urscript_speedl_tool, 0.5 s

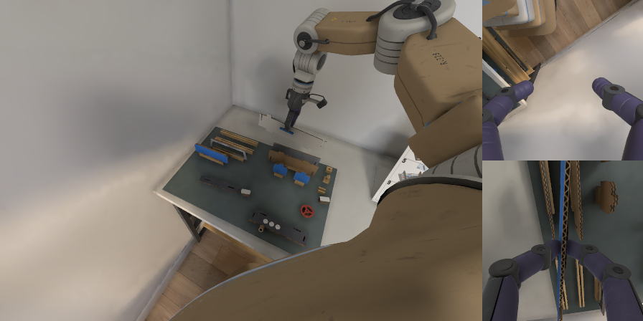R 181 470 526, -4 100 -6, -57 -7 -82, 0, tips 0 -8 146, 0 8 147. L -337 148 -95, 0 100 0, -87 0 -48, 60, tips 0 39 146, 0 -38 146. Base. Head -31 52. Camera 651, 0 79 62, 100 -1 0

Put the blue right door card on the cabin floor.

speedl(in_tool([0.007, -0.003, 0.001, 0.00, -0.01, 0.00]), a=5) # right
rq_move(255) # right
set_thumb([0.000, 0.000, 0.000]) # right
set_index([0.000, 0.000, 0.000]) # right
speedl(in_tool([0.004, -0.008, -0.002, 0.00, -0.01, 0.00]), a=5) # left
rq_move(133) # left
set_thumb([0.000, 0.000, 0.000]) # left
set_index([0.000, 0.000, 0.000]) # left
set_base([-0.241, -0.076, -0.473])
set_head([0.00, 0.00])
